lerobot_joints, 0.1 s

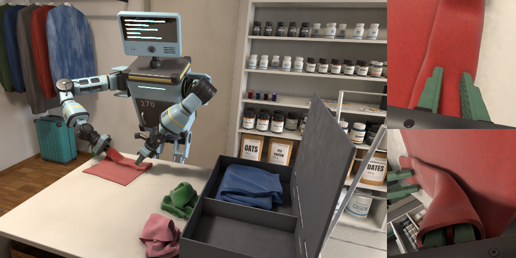R joints 111 47 -128 109 157 -23 172, 397 -100 836, -9 80 -59, 2 -59 -81, 8. L joints 128 23 -142 113 113 -9 147, 402 45 834, -3 -57 -82, -100 4 0, 24. Torso joints 440. Base. Camera 1453 667 1467, -90 -28 -35, -31 95 4
{"right_j1.pos": 111.2, "right_j2.pos": 46.9, "right_j3.pos": -128.4, "right_j4.pos": 108.7, "right_j5.pos": 156.9, "right_j6.pos": -23.3, "right_j7.pos": 172.5, "right_grip.pos": 8, "left_j1.pos": 127.9, "left_j2.pos": 23.1, "left_j3.pos": -142.2, "left_j4.pos": 113.2, "left_j5.pos": 113.3, "left_j6.pos": -9.0, "left_j7.pos": 146.7, "left_grip.pos": 22, "t1.pos": 439.7, "forward.pos": 0.0, "left.pos": 0.0, "turn_left.pos": 0.0}

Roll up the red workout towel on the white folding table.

{"right_j1.pos": 111.5, "right_j2.pos": 47.6, "right_j3.pos": -128.5, "right_j4.pos": 108.6, "right_j5.pos": 156.8, "right_j6.pos": -24.1, "right_j7.pos": 172.4, "right_grip.pos": 8, "left_j1.pos": 127.9, "left_j2.pos": 23.0, "left_j3.pos": -142.3, "left_j4.pos": 113.1, "left_j5.pos": 113.2, "left_j6.pos": -8.9, "left_j7.pos": 146.7, "left_grip.pos": 22, "t1.pos": 439.6, "forward.pos": 0.0, "left.pos": -0.1, "turn_left.pos": 0.0}
